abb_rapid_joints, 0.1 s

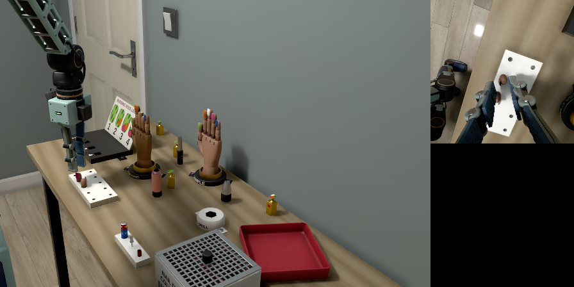R joints -62 45 -11 98 13 39 98, 334 418 76, -1 0 -100, 82 58 -1, 23. Torso joints 402. Base. Camera 65 -604 575, 53 75 -40, 82 -57 3
MoveAbsJ [-62.1,45.0,-11.4,97.5,13.5,39.1,98.1], vmax, fine, tool0;
g_MoveTo 22.9;
Set_torso [402.4];
Set_base [0.0,0.0,0.0];

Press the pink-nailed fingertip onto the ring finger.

MoveAbsJ [-62.1,46.0,-11.1,98.0,13.4,37.3,97.7], vmax, fine, tool0;
